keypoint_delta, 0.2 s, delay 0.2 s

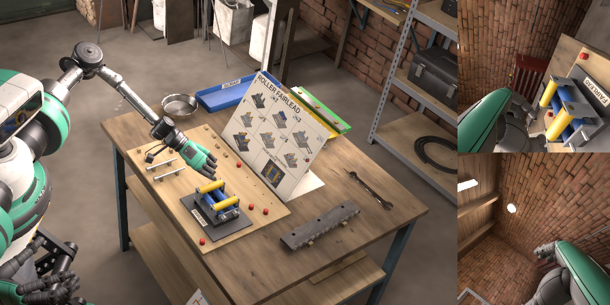R -254 843 634, 73 -12 68, 67 -11 -74, 96, tips 15 -12 123, 21 106 124, 4 106 125, -13 107 122, -28 104 102. L 41 1269 1328, 60 78 19, -53 21 82, 17, tips 15 -24 124, 15 -70 125, 6 -43 74, -10 -40 66, -22 -39 60. Base. Camera 1417, 5 66 75, 100 -8 0

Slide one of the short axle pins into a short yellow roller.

R500500500 L500478501502500496498502504t500500500i500500500m500500500r500500500l500500500 B500500500
